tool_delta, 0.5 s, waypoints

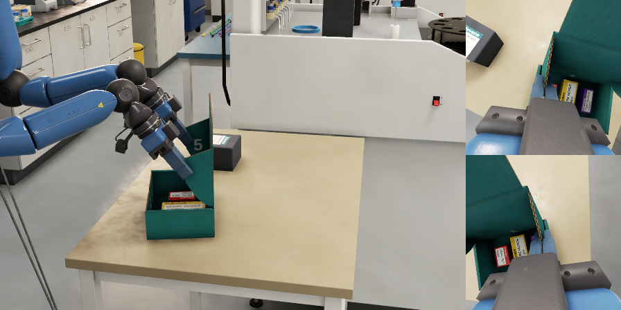R -114 576 1370, 60 80 -1, -3 0 -100, 6. L -124 577 1587, 59 80 8, 12 1 -99, 6. Base. Camera 746, 0 37 93, 100 1 0

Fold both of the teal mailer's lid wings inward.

R459499506500543507494 L459500506500544493494 B500500500
